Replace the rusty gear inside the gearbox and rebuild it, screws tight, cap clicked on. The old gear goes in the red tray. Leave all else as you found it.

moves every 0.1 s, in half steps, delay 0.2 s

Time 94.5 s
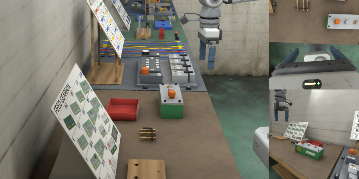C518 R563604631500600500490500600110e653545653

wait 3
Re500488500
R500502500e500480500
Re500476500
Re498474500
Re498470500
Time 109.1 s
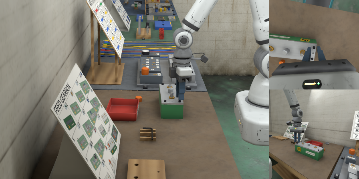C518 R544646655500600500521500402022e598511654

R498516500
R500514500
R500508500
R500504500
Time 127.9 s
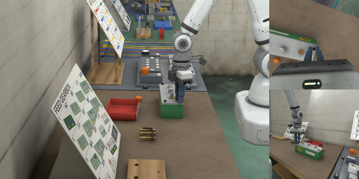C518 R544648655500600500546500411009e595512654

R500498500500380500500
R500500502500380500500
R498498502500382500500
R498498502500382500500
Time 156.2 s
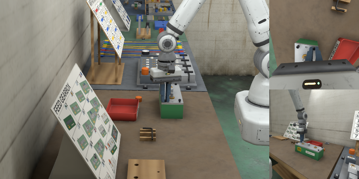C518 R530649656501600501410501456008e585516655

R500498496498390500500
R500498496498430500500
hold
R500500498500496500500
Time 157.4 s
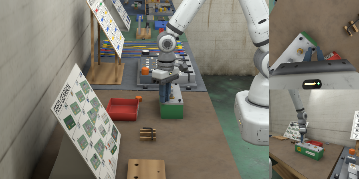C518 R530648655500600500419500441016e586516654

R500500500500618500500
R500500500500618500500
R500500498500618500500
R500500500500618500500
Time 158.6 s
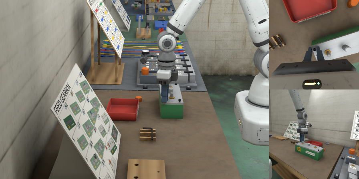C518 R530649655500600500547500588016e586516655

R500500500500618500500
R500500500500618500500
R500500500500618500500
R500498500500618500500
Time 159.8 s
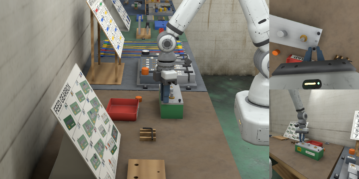C518 R530649655500600500546500411011e585516655

R500498502500380500500
R498498502500382500500
R498498502500382500500
R498498502500382500500
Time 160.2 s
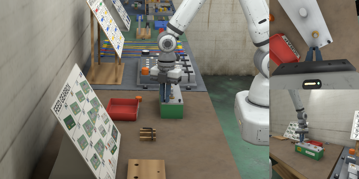C518 R530649655500600500598500479008e586516654

R496498502500380502500
R496498502500380502500
R494498502500382502500
R494498502500382502500
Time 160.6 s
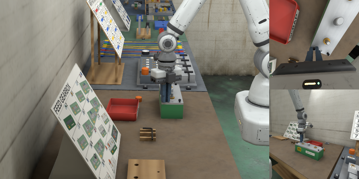C518 R530649655500600500577500564008e586516654

R494498500500382502500
R494498500500382502500
R492498500500382502500
R492498498500380502500
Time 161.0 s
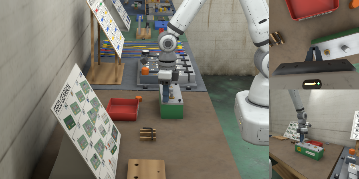C518 R531649655501600500499500600008e586516655

R494498498500380502500
R494498496498382502500
R494498496498382500500
R494498496500382500500
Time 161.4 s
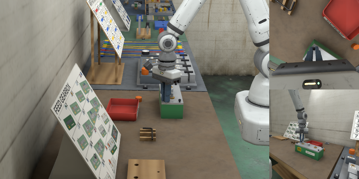C518 R530648656501600501421500561008e586516655

R496498494498380502500
R496498494498380502500
R498498494498382500500
R498498494498382500500
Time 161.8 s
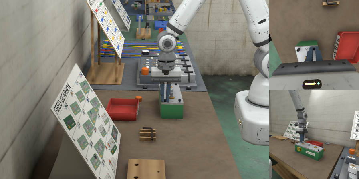C518 R530648656500600500403501476008e586516655

R498498496498382500500
R500498496498390500500
R500498496498430500500
hold
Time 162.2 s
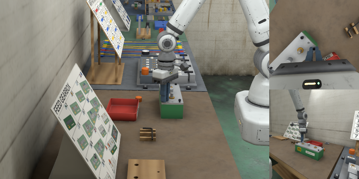C518 R530648656500600501457501410008e586516655

hold
hold
R500500498500550500510
R500500498500600500508
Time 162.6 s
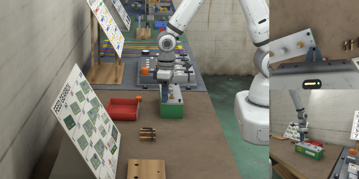C518 R530648656500600500476500403008e586516655

R500498498498618502500
R500498500500620502500
R502500500500620500500
R500500498500618500500
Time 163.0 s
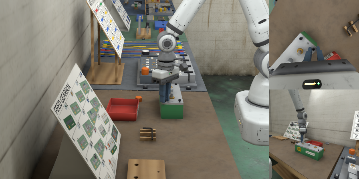C518 R530648655500600500419500441016e586515655

R500500500500618500500
R500500500498620500500
R500500500498620500500
R500500500500618500500
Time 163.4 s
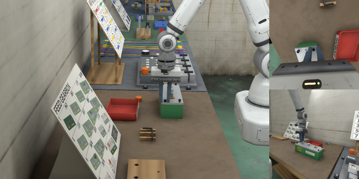C518 R530648655500600500404500526016e586516655

R500500500500618500500
R500500500500618500500
R500500500500618500500
R500498500500618500500
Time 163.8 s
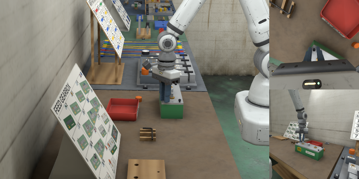C518 R530648655500600500461500592016e586516654

R500498500498620500500
R500500500498620500500
R500500500500618500500
R500500500500618500500
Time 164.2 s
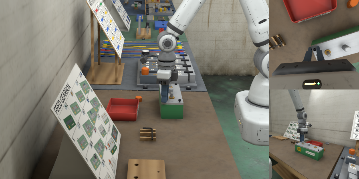C518 R530648655500600500547500588016e586516655

R500500500500618500500
R502500500500618500500
R500500500500620500500
R500498500500620500500
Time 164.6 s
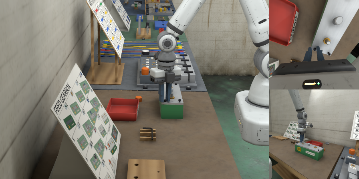C518 R530648655500600500598500518016e586516654

R500498500500618500500
R500500500500618500500
R500500500500618500500
R500500500500602502484
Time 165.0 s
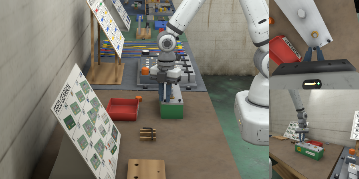C518 R530648655500600500576500435016e586516655

R500500500500520502500
R502500500500430500500
R500500500500390500500
R500500500500382500500
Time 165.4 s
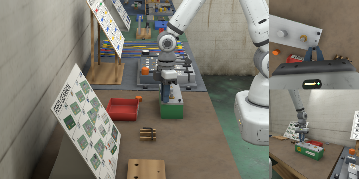C518 R530648655500600500545500411009e586516655

R500500502500380500500
R498500502500380500500
R498500502500382500500
R498500502502382500500
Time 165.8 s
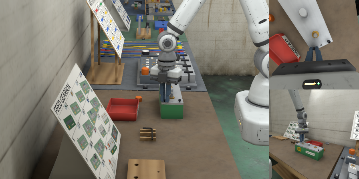C518 R530648655500600500598500479009e586516655

R496500502502380502500
R496500502500380500500
R494500502500382500500
R494500502500382502500
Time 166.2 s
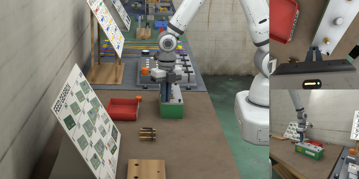C518 R530648655500600500577500563009e586516654

R494500500500380502500
R494500500500380502500
R494500498500382502500
R492500498500382502500
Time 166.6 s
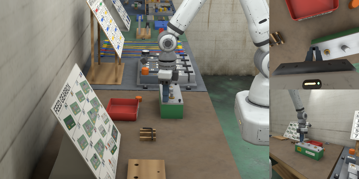C518 R531648655501600500499500600008e586516655

R494500498498380502500
R494500496498380502500
R494500496500382502500
R494500496500382500500
